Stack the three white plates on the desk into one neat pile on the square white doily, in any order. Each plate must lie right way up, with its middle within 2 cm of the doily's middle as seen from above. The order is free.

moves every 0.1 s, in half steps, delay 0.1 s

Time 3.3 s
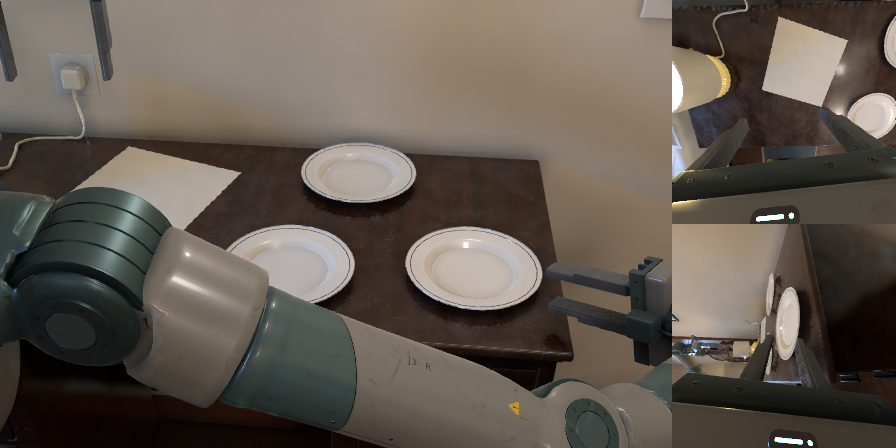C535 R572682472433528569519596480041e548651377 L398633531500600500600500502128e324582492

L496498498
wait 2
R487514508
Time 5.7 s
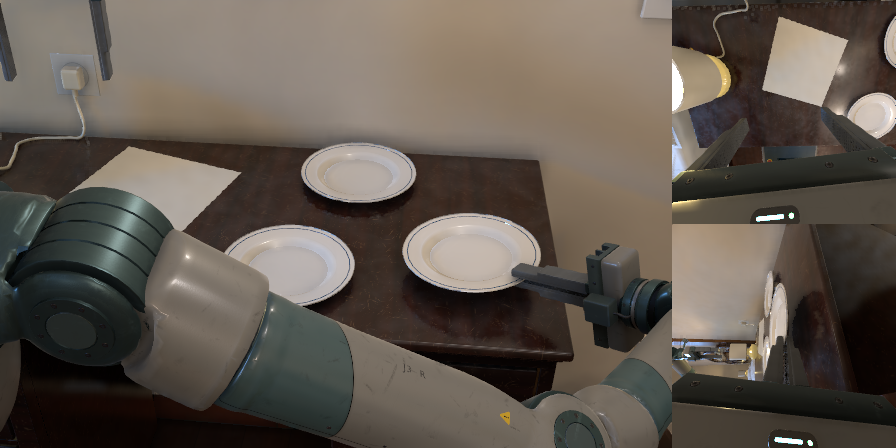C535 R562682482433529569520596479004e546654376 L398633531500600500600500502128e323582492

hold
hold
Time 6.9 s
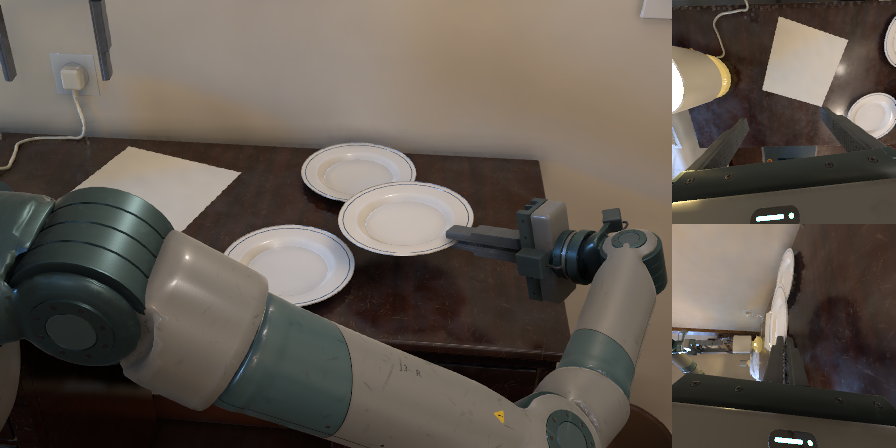C535 R534677497426529561523596482004e543659381 L398633531500600500600500502128e323582492

R378488559502486502500e476526562
R380490558502486502500e473526567
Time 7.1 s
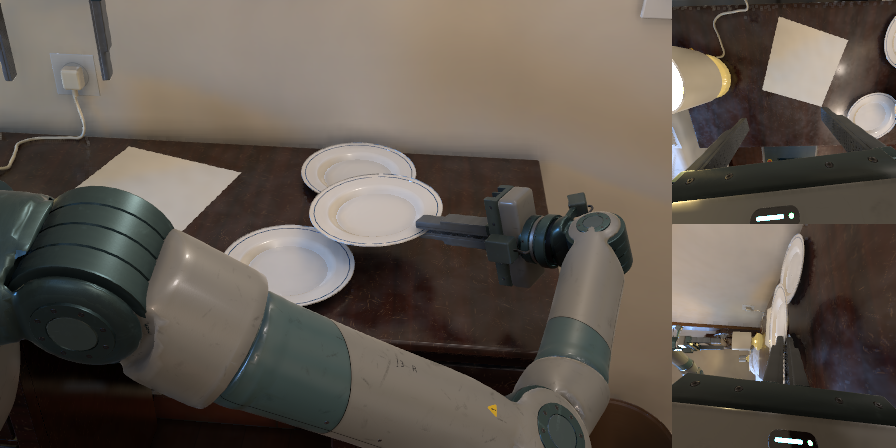C535 R524676502424530558524595482004e541661386 L398633531500600500600500502128e323582492

R380490560500486500500e471526573
R378492559500486500500e466524578
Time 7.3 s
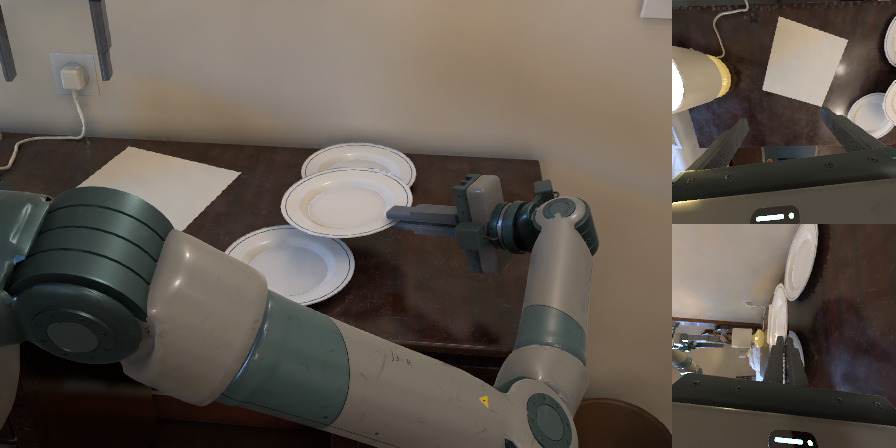C535 R514676507421530554525595483004e539663391 L398633531500600500600500502128e323582492

R378492559502486500500e462524582
R378494559502486500500e457522585
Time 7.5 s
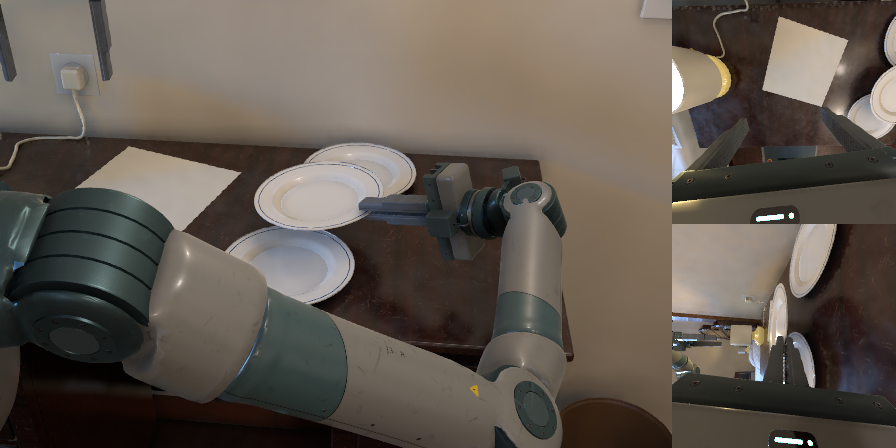C535 R503676513420531550527595484004e537664398 L398633531500600500600500502128e323582492

R380494560502486500500e453522587
R378494559502486500500
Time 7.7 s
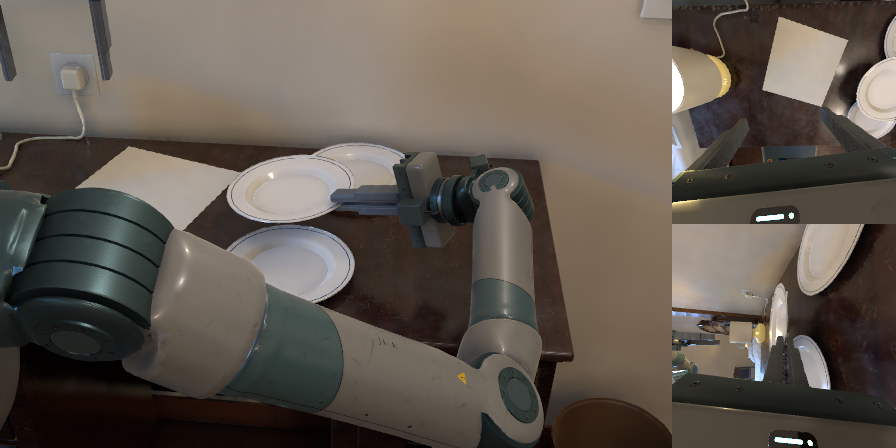C535 R493675518418531547528595485004e533666405 L398633531500600500600500502128e323582492

R380494560502486502500
R380496560500486502500
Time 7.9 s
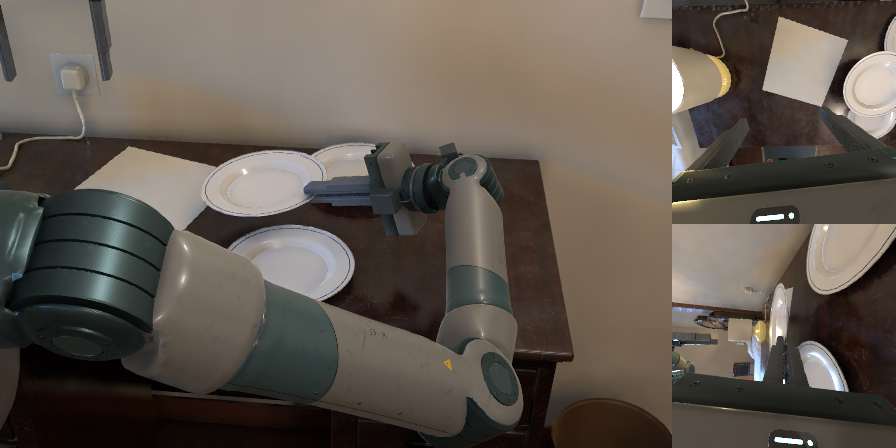C535 R483675523416532543529595486004e529668412 L398633531500600500600500502128e323582492

R380496560500486500500
R380496558502486500500
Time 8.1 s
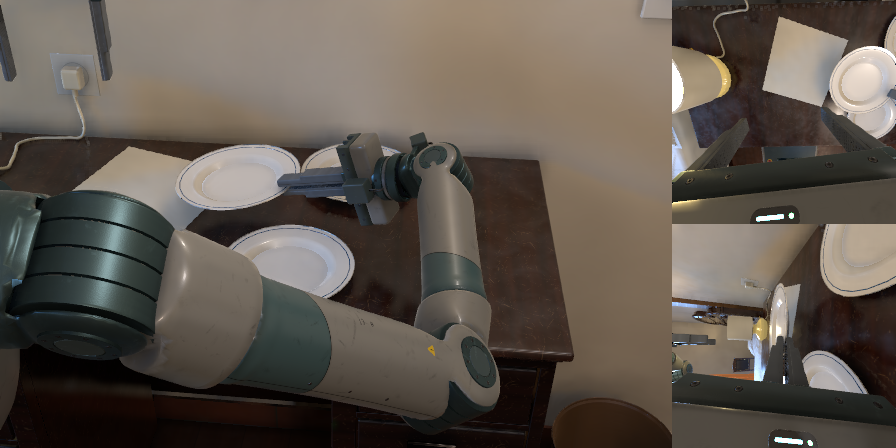C535 R473676529414532539529595487004e524668420 L398633531500600500600500502128e323582492

R380496558502486500500
R380498558502486500500
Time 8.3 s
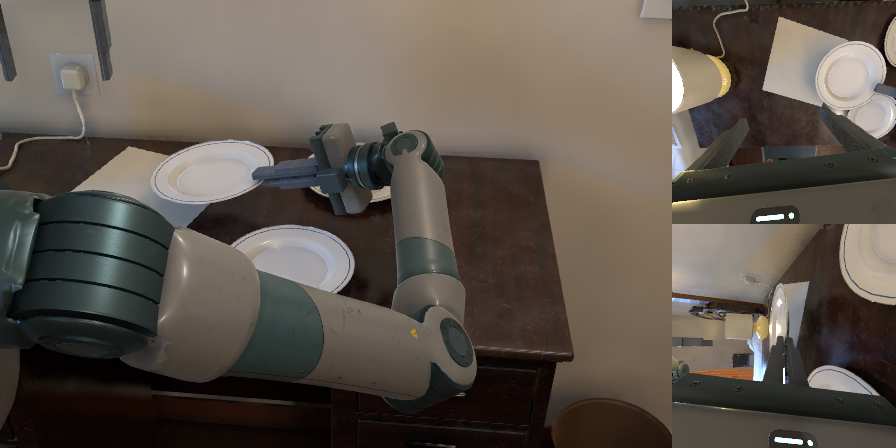C535 R462676534413533536531594488004e518668428 L398633531500600500600500502128e323582492

R382502558500488500500
R386510554500488500500
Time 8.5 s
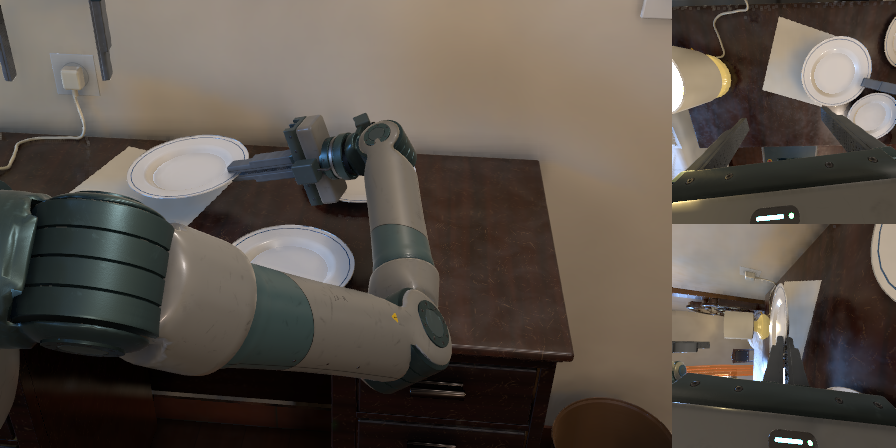C535 R452676539411533532532594489004e511668435 L398633531500600500600500502128e324582492

R397520550500490500500
R427536533502492502500
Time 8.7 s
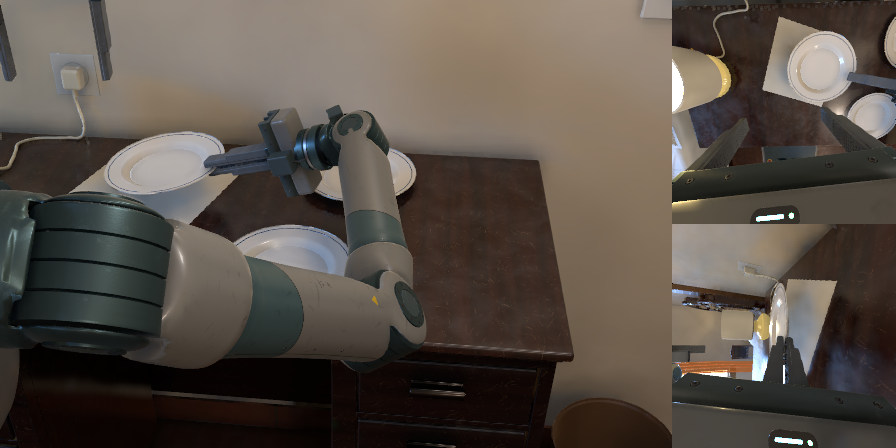C535 R442677544410534528533594490004e505667442 L398633531500600500600500502128e324582492

R462550515
R488550502
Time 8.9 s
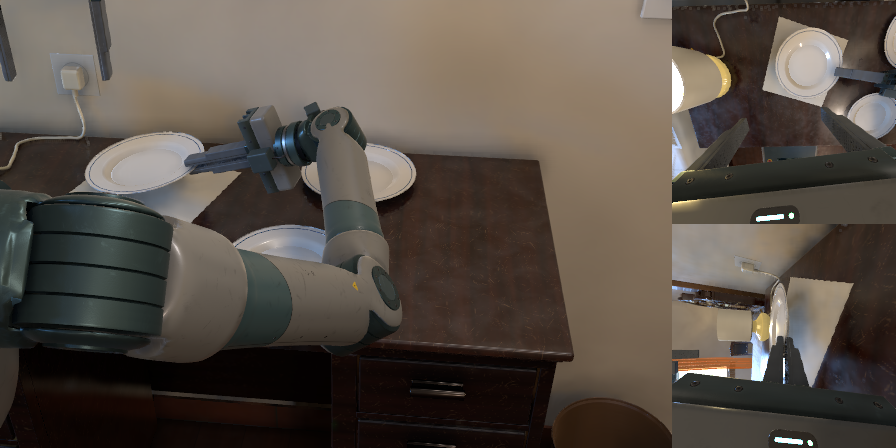C535 R436681547410534526533594491004e500668445 L398633531500600500600500502128e324582492

R498542498500502500524
R498522498
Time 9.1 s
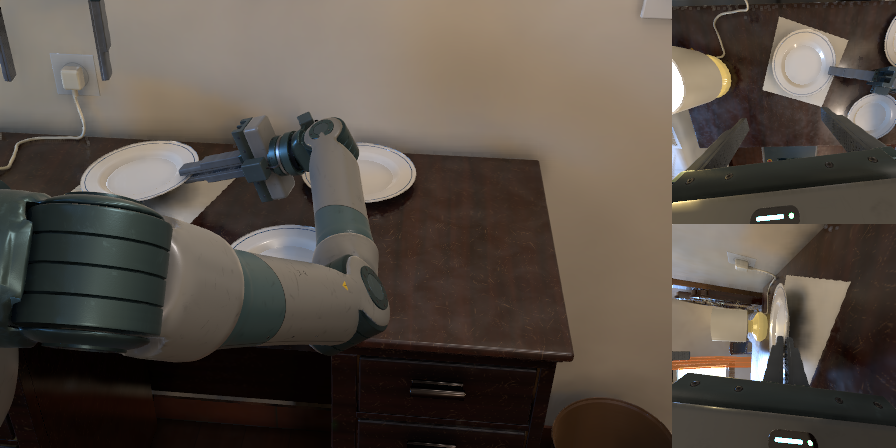C535 R436686548409534526533594491006e499669445 L398633531500600500600500502128e323582492

R499512496498500500500
hold
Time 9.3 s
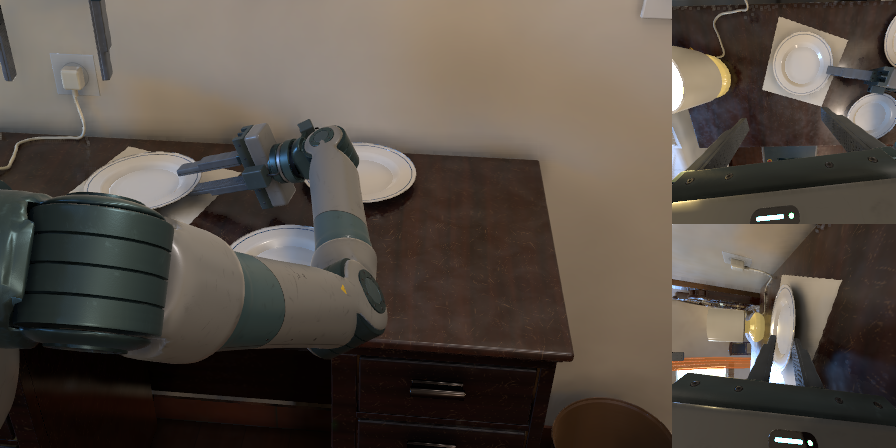C535 R436688548410534526533594491028e499669444 L398633531500600500600500502128e323582492

R498498498
hold
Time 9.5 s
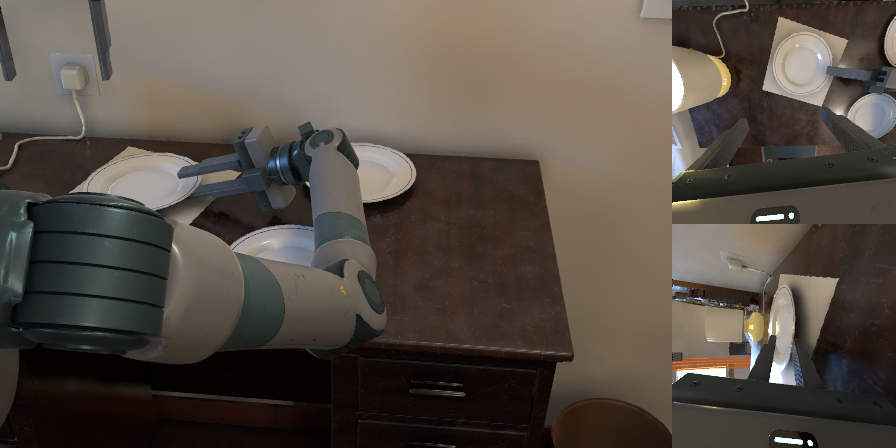C535 R436688548410534526533594491028e499669445 L398633531500600500600500502128e323582492

hold
R500500498499500492500
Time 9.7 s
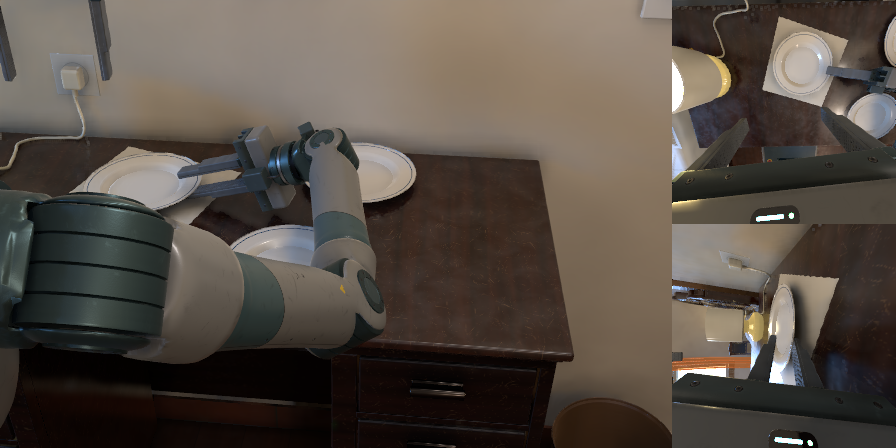C535 R436688548410534526533594491028e499669445 L398633531500600500600500502128e323582492

R502504498496500483500
R509504495495500477500
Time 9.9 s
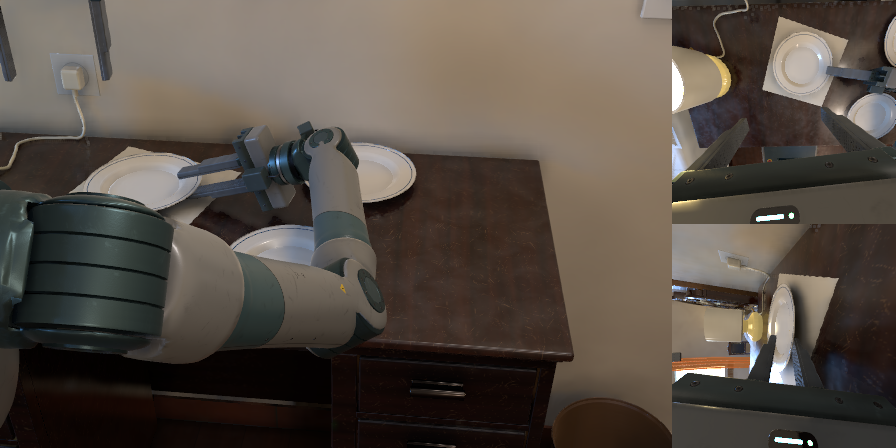C535 R436689548411538525536593490028e499668445 L398633531500600500600500502128e323582492

R517502492495500479500
R530496490496500485500
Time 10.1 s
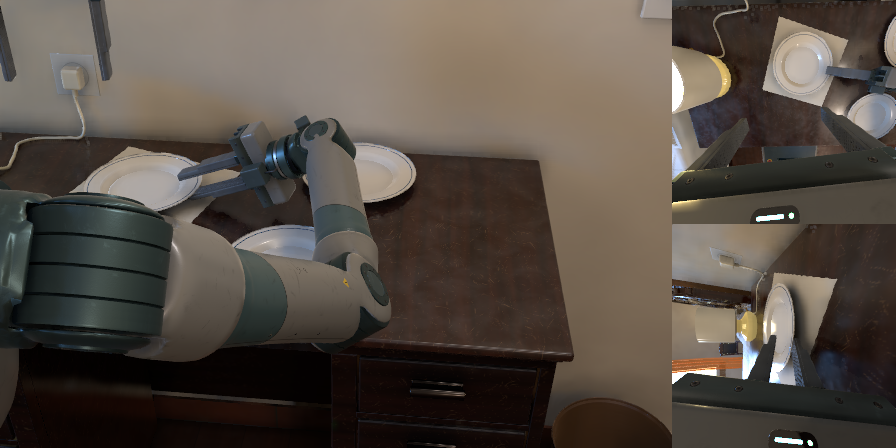C535 R437689547414544525542590488028e501667445 L398633531500600500600500502128e323582492

R540484487
R540460485500500498500
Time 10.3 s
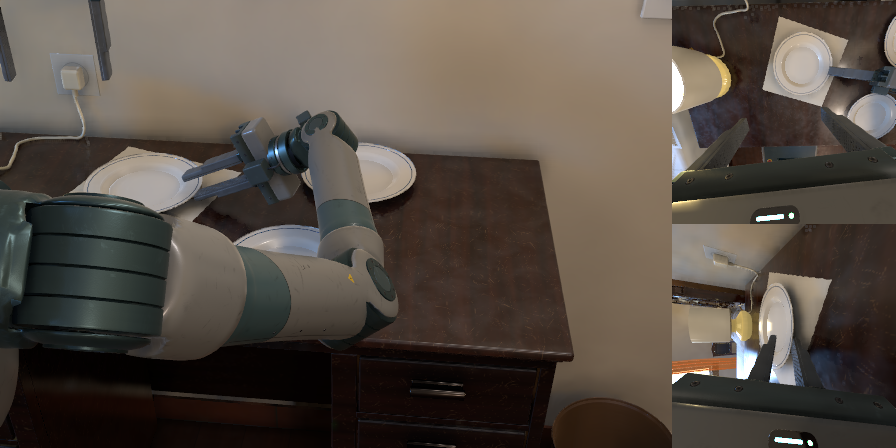C535 R440689546415547524545588487028e503665445 L398633531500600500600500502128e323582492

R536438482502500502500e537478493
R542430471501500504500
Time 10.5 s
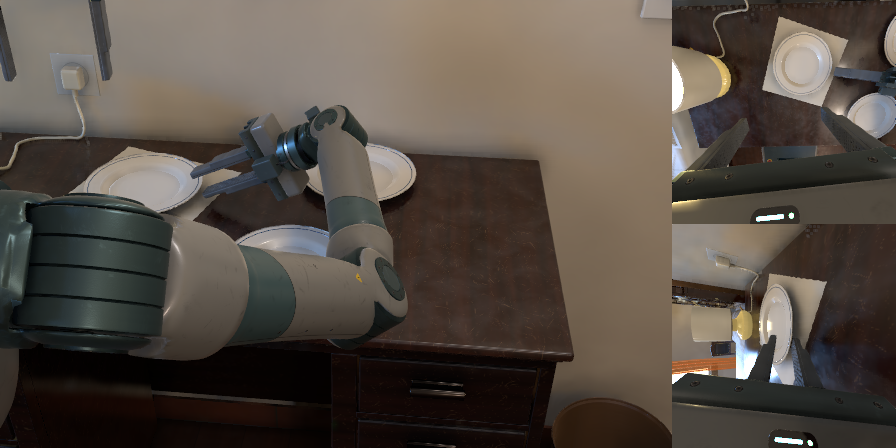C535 R444684545415546525545589487028e506664444 L398633531500600500600500502128e324582492

R554436454501500504503
R568450438501500506500
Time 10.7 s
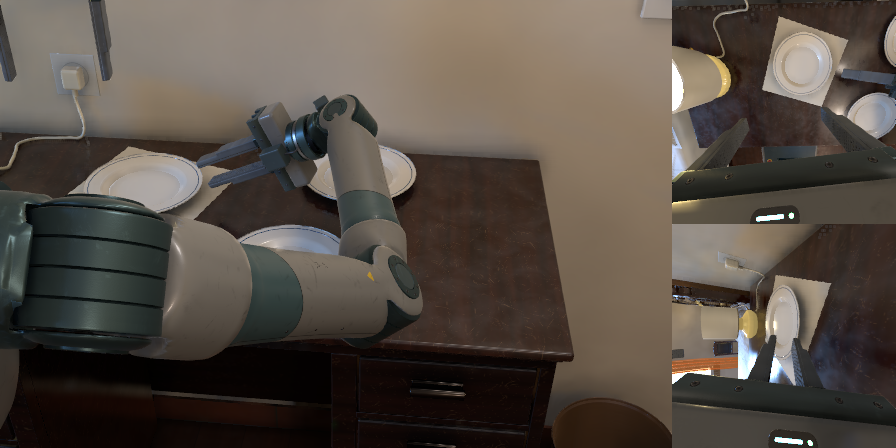C535 R448678542415545525544589488031e511663441 L398633531500600500600500502128e324582492

R578464427501500506503
R587476418501498508500
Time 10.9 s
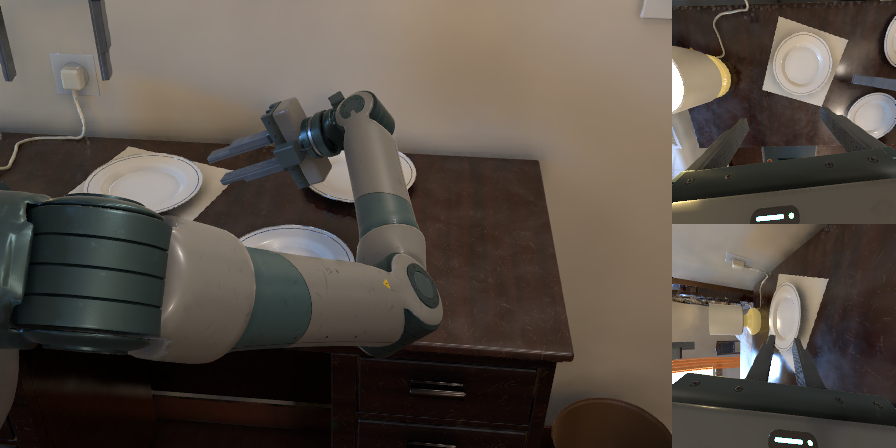C535 R454675536414544526542590488034e517663435 L398633531500600500600500502128e324582492

R593482415503498508503
R598486411503498508500
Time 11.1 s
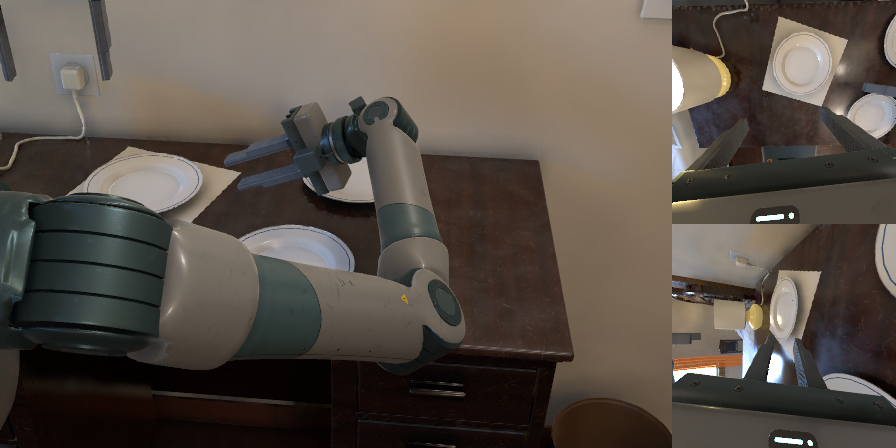C535 R463674529413542526540591489037e523663428 L398633531500600500600500502128e324582492

R600490410503498508500
R602494408501498508500
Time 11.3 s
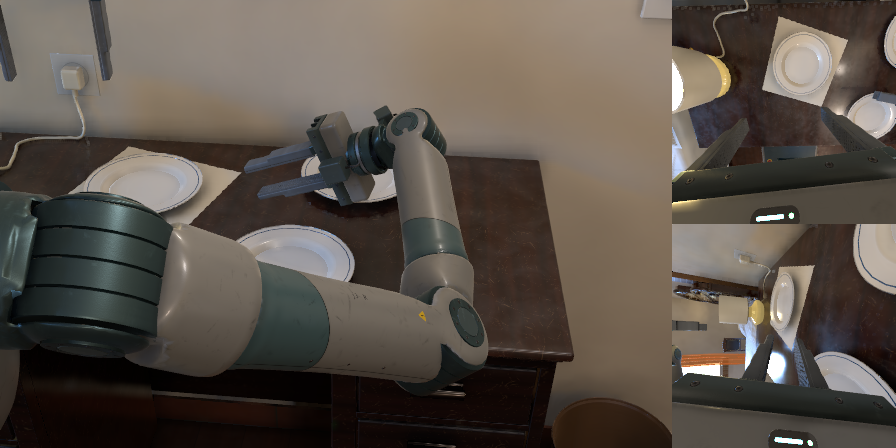C535 R471673521412539526538592489037e528663420 L398633531500600500600500502128e324582492

R604498410501498508504
R604502410501500508500
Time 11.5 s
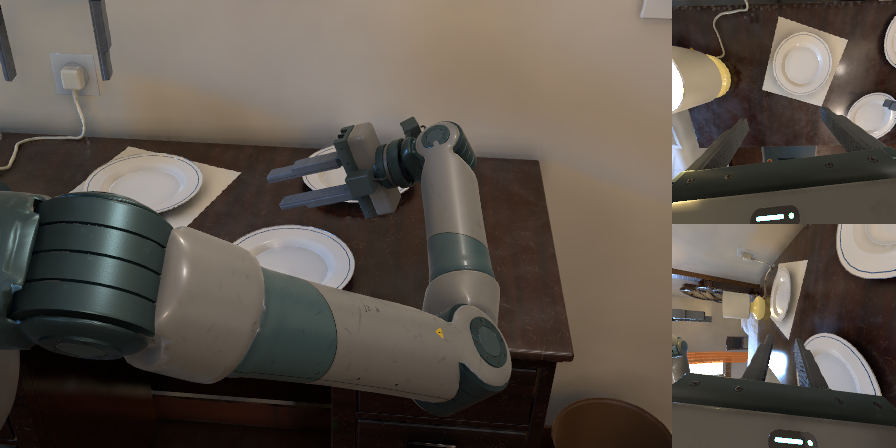C535 R481673514411537526536593490041e532663412 L398633531500600500600500502128e323582492

R603504414503500508500
R601508418503500508500
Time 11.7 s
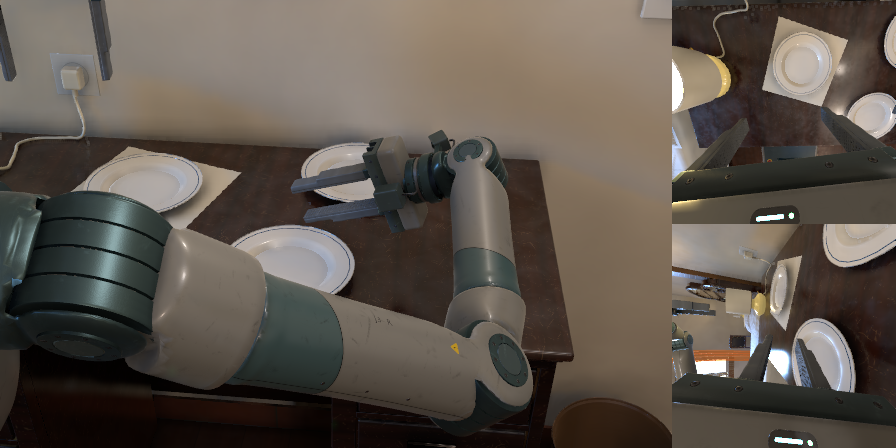C535 R490673506410535527534594490041e536662405 L398633531500600500600500502128e323582492

R597512421503498508500
R588520426501498508500
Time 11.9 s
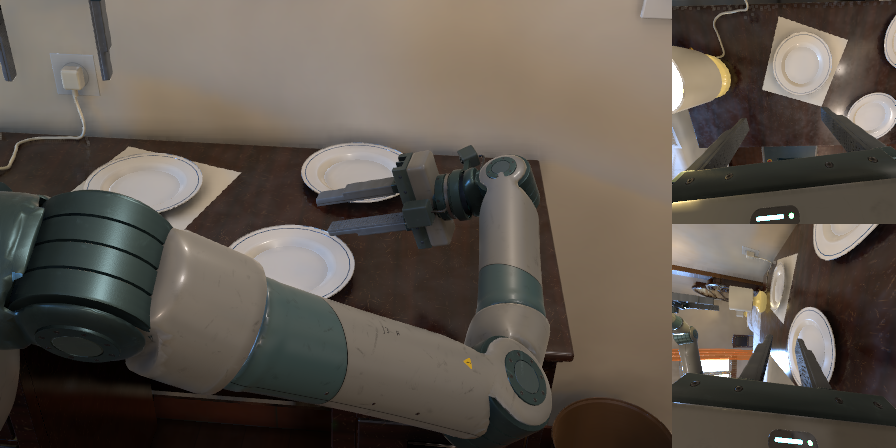C535 R499674499409532527531595491041e539661399 L398633531500600500600500502128e323582492

R577528433501498506500
R559538445501498506500
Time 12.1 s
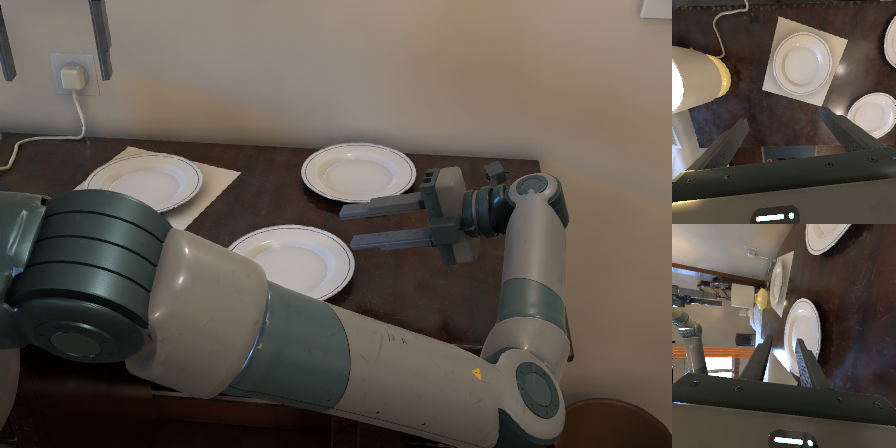C535 R506676493408530527529595492041e540660394 L398633531500600500600500502128e323582492

R539542459
R519532474500500504500
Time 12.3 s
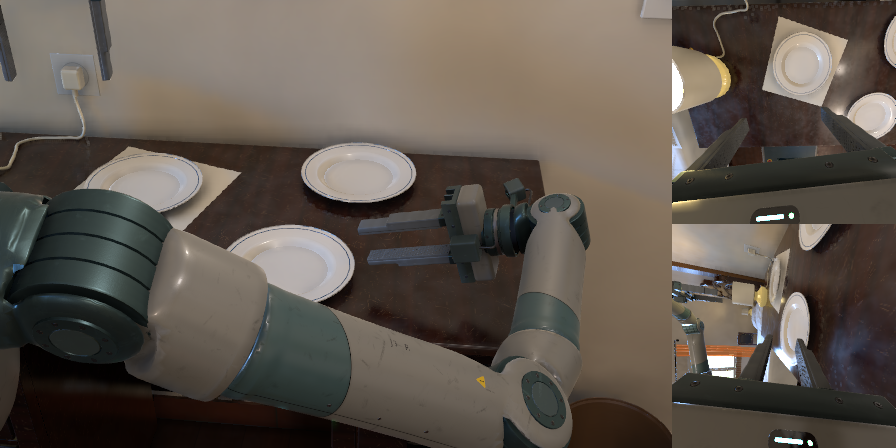C535 R510680489408528527527596493041e540661392 L398633531500600500600500502128e323582492

R506516487500500502500
hold
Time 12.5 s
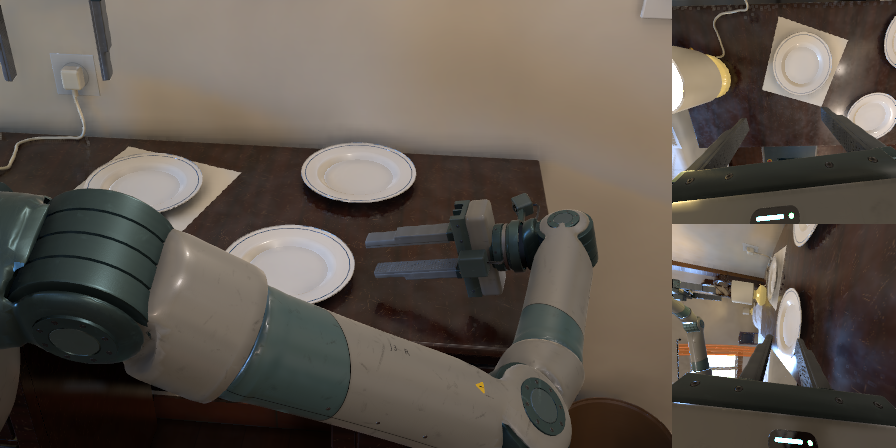C535 R511682488408527527526596492041e540662391 L398633531500600500600500502128e323582492

R498498498
hold
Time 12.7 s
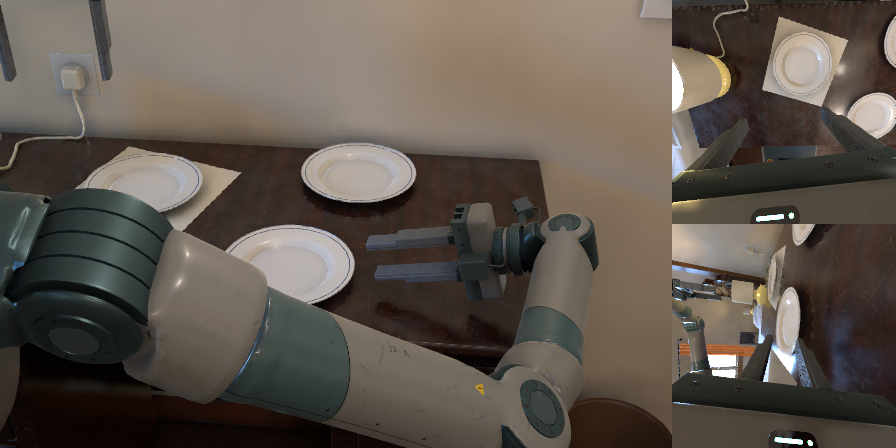C535 R511682488408527527526596493041e540662391 L398633531500600500600500502128e323582492

R496500500
R483514504
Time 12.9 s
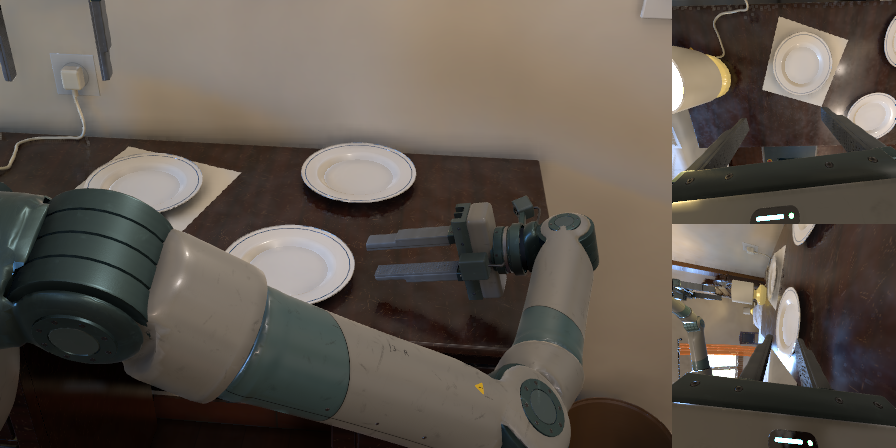C535 R511682488408527527526596492041e540662392 L398633531500600500600500502128e323582492

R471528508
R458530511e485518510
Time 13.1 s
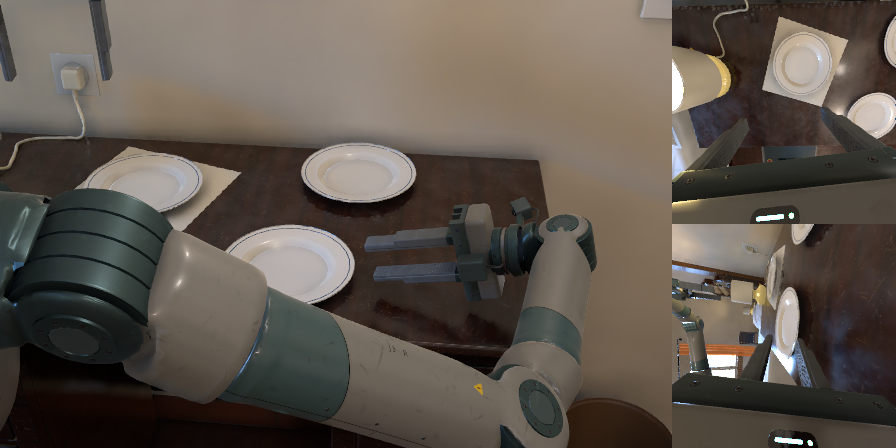C535 R510685489408527527526596492041e539663392 L398633531500600500600500502128e323582492

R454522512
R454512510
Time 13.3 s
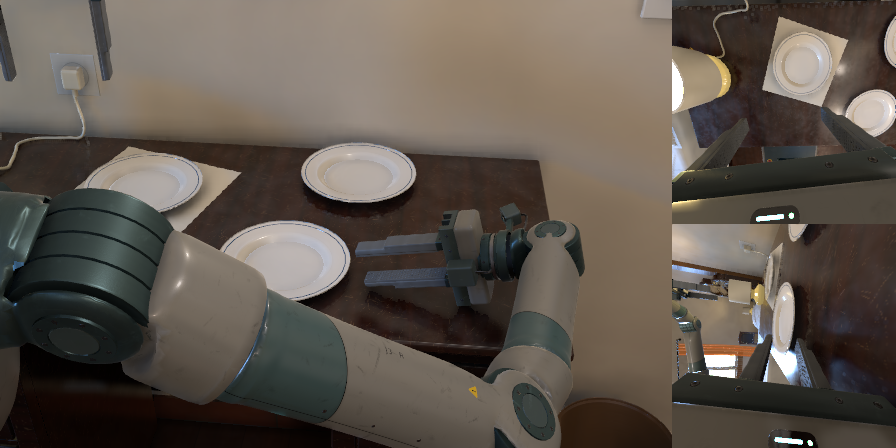C535 R506687490408527526526596492041e538664392 L398633531500600500600500502128e323582492

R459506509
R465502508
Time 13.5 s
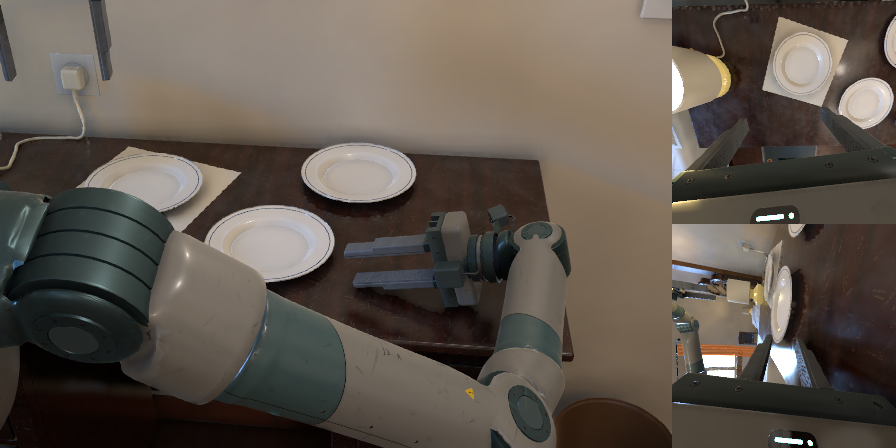C535 R502688491408528526526596492041e537666392 L398633531500600500600500502128e323582492

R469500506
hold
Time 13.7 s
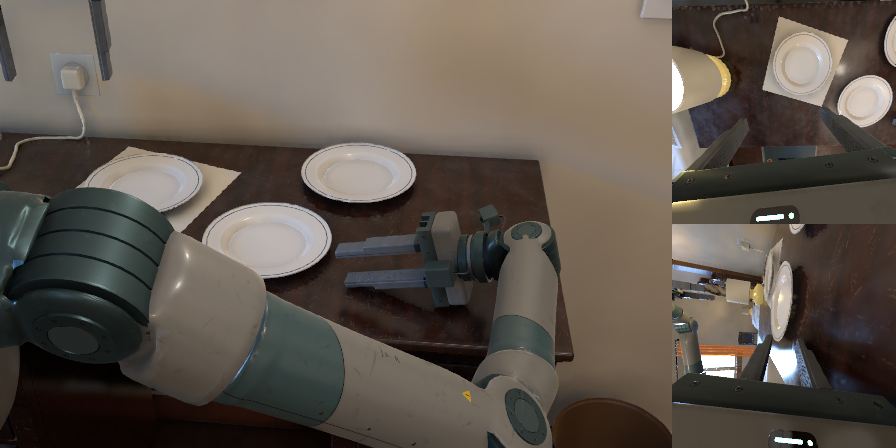C535 R500688492408528527526596492041e536667392 L398633531500600500600500502128e323582492

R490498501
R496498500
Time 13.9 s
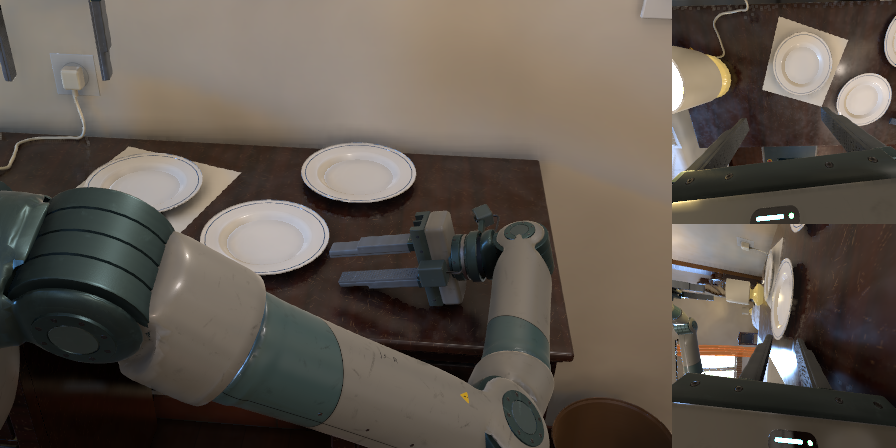C535 R498688492408528526526596492041e536667392 L398633531500600500600500502128e323582492

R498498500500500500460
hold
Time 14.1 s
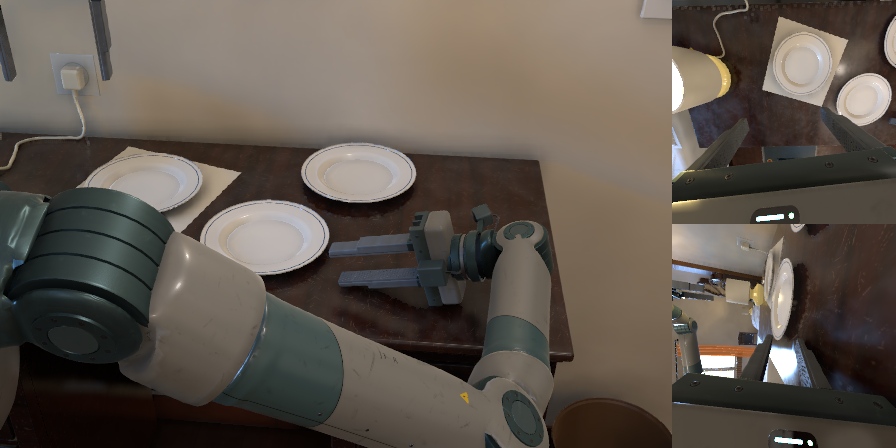C535 R498689492408527527526596492035e536667393 L398633531500600500600500502128e323582492

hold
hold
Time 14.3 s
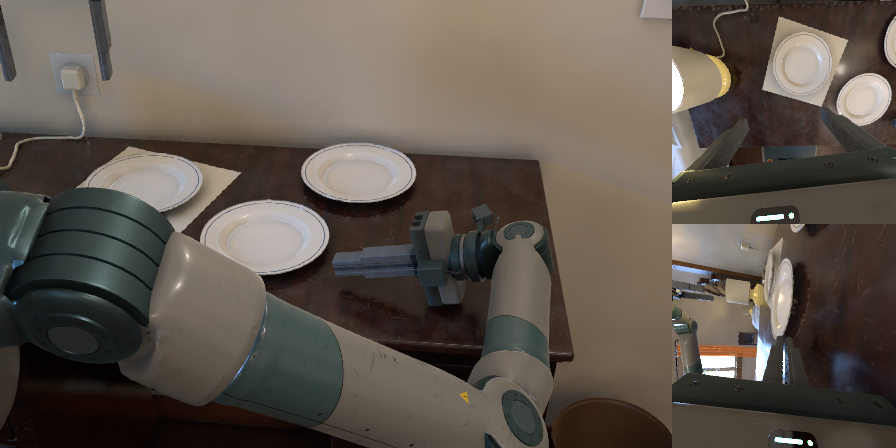C535 R498689492408527526526596492000e536667393 L398633531500600500600500502128e323582492

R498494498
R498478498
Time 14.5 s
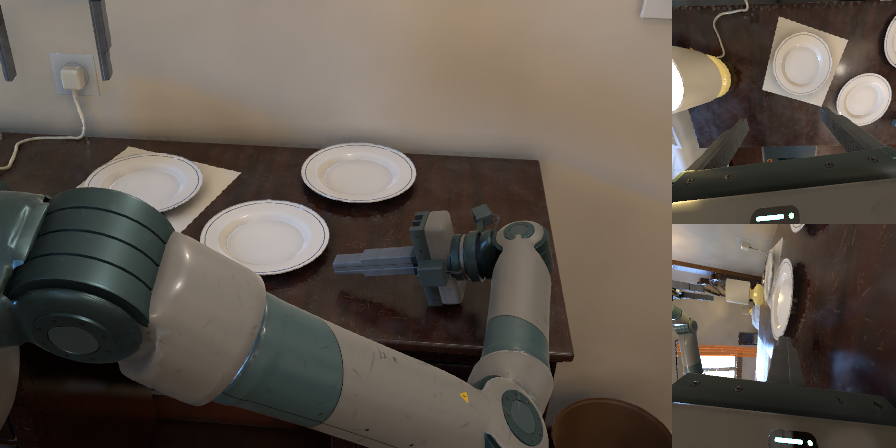C535 R498688492408527526526596492000e536667393 L398633531500600500600500502128e323582492

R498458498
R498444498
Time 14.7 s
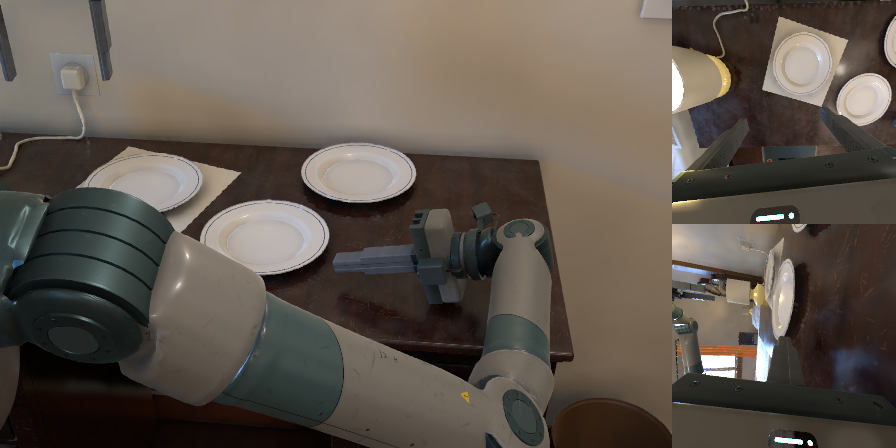C535 R499686492408528526526596492000e537666392 L398633531500600500600500502128e323582492

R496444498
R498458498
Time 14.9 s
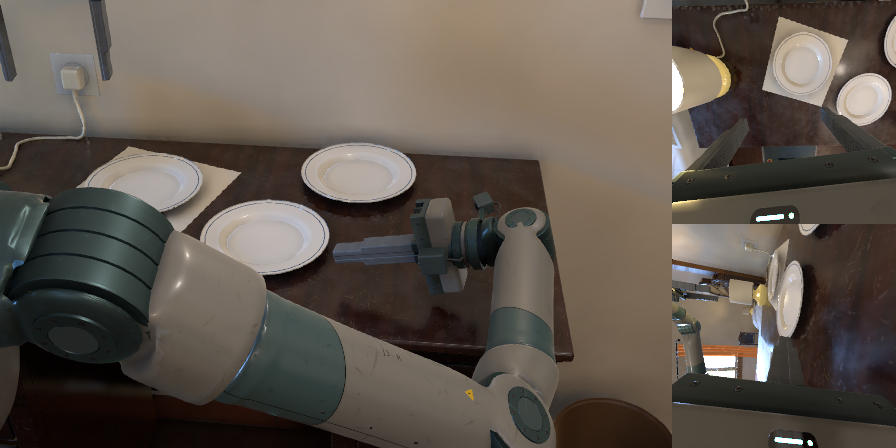C535 R498681492408528526527596492000e538664392 L398633531500600500600500502128e323582492

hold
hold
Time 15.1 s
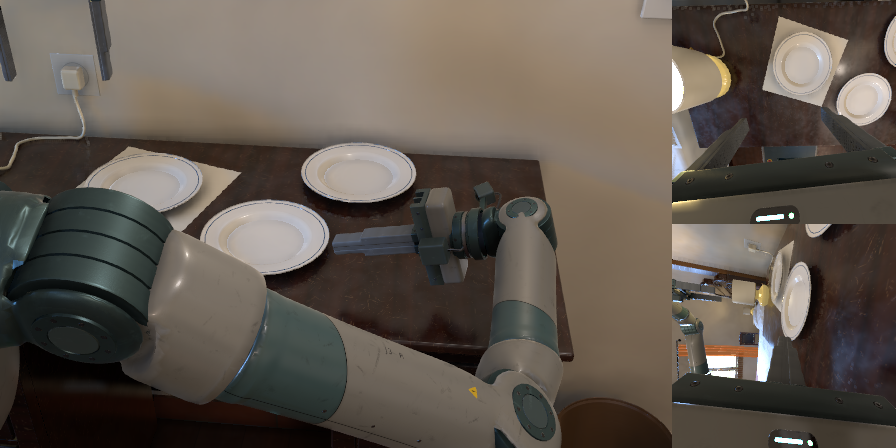C535 R498679492408528526527596492000e539664392 L398633531500600500600500502128e323582492

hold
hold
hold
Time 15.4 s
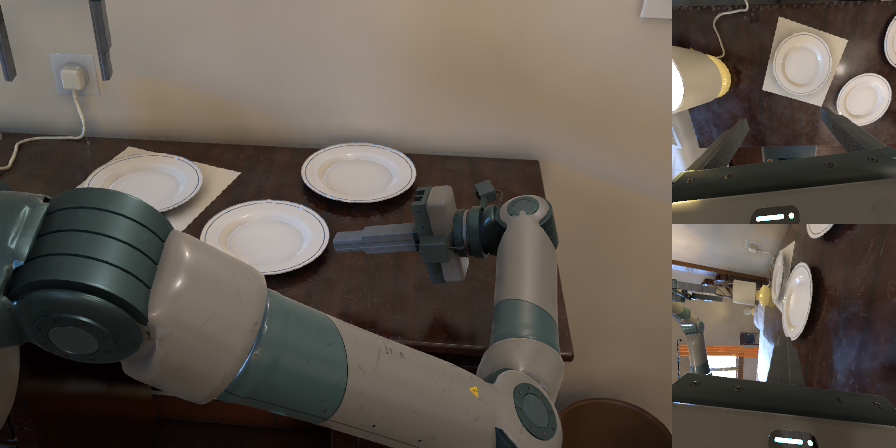C535 R499678492408527526526596492000e539664392 L398633531500600500600500502128e323582492

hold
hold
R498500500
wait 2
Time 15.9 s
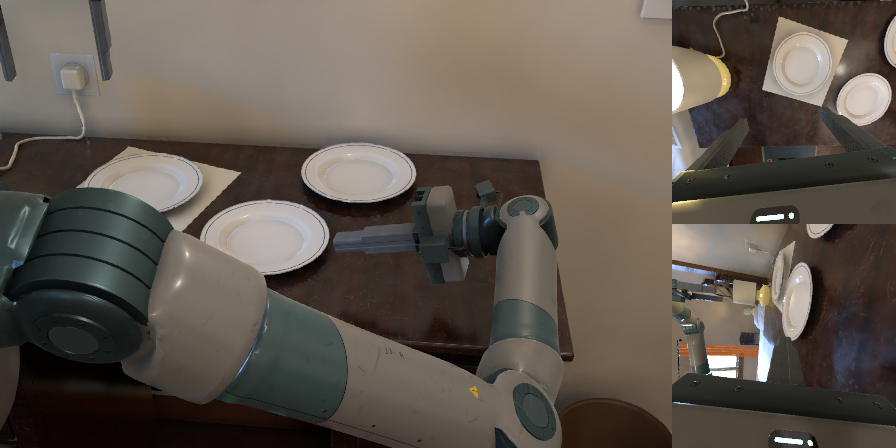C535 R499679492408527526526596492000e538664392 L398633531500600500600500502128e323582492

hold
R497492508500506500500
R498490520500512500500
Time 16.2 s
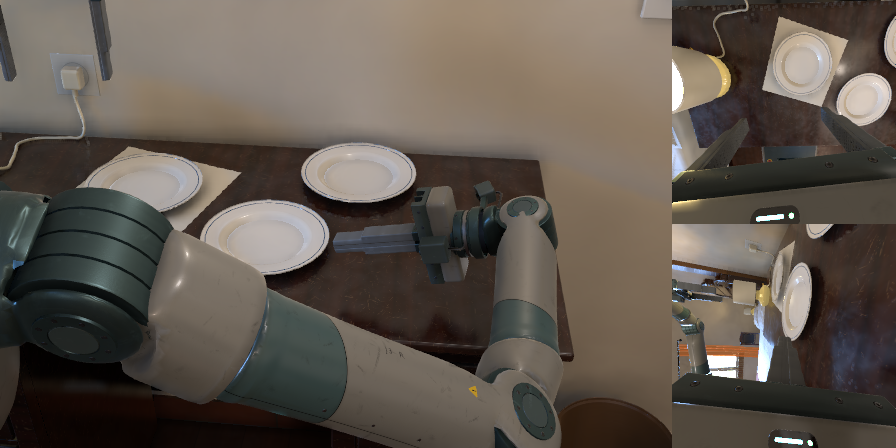C535 R499679492408527527526596492000e538664392 L398633531500600500600500502128e323582492

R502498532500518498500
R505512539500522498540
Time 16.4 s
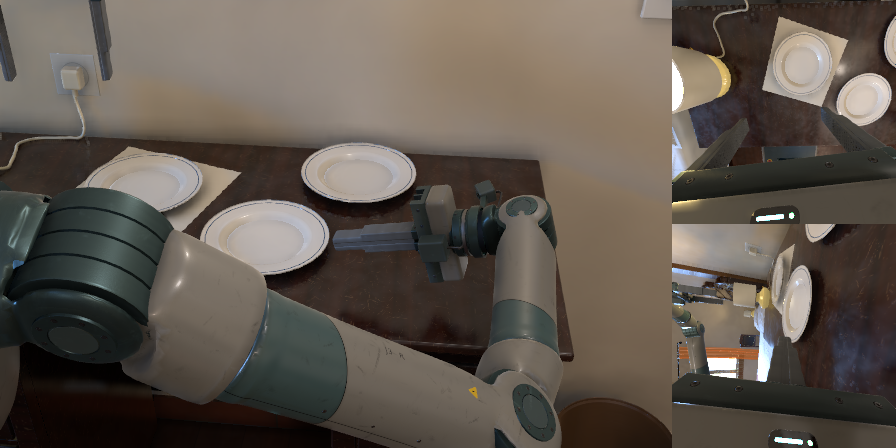C535 R499678495409527530526596491000e538664392 L398633531500600500600500502128e323582492

R507522537502522500500
R506524529500518500500
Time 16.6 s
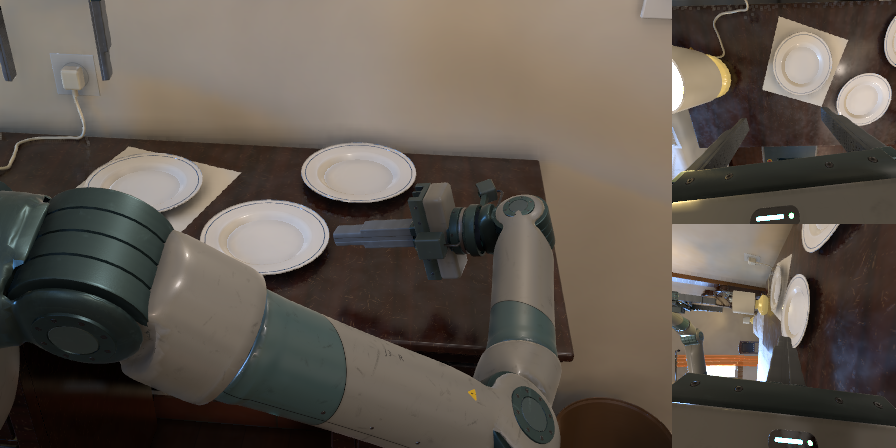C535 R499679498411528536526596490015e537665391 L398633531500600500600500502128e323582492

R504516517500512500500
hold
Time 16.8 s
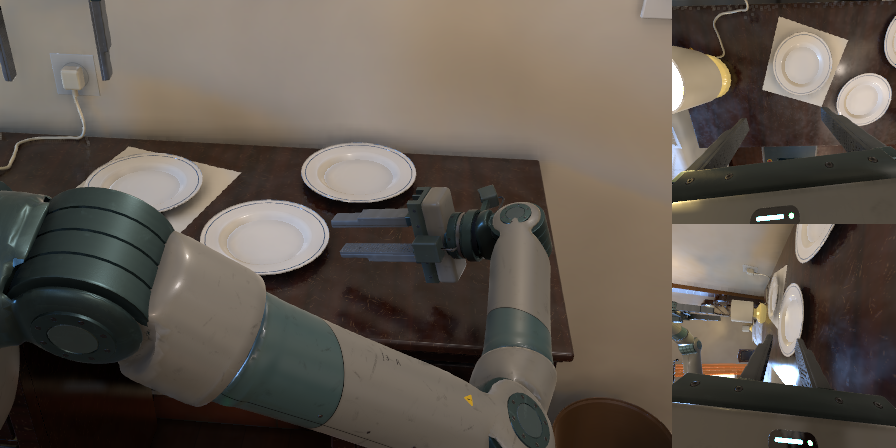C535 R500682501413528541525596488040e537667391 L398633531500600500600500502128e323582492

hold
hold
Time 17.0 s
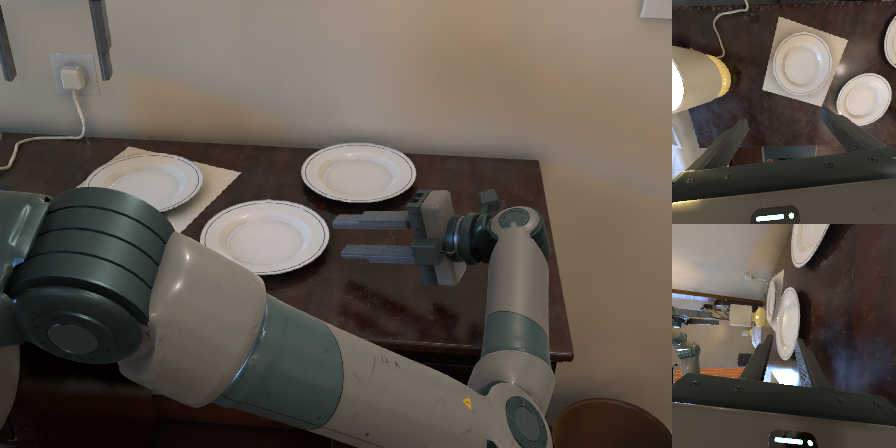C535 R500682501414528542525596488040e536667391 L398633531500600500600500502128e323582492

hold
hold
R485512504
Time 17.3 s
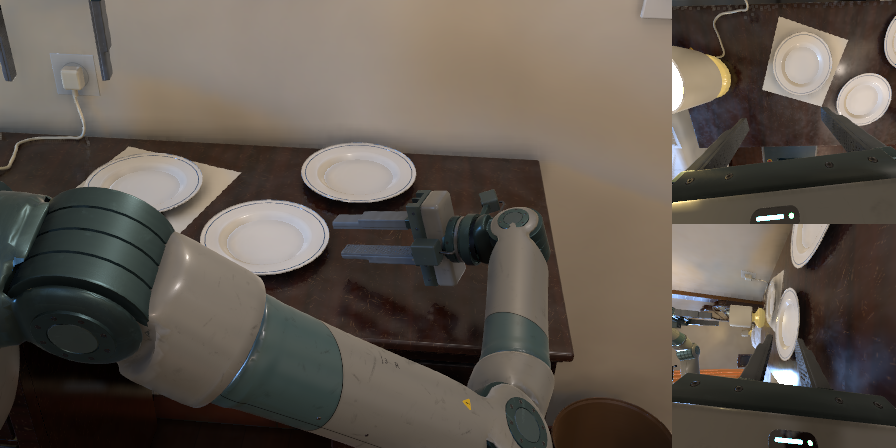C535 R500682501414528542525596488040e536667390 L398633531500600500600500502128e323582492

R470528510
R458532517
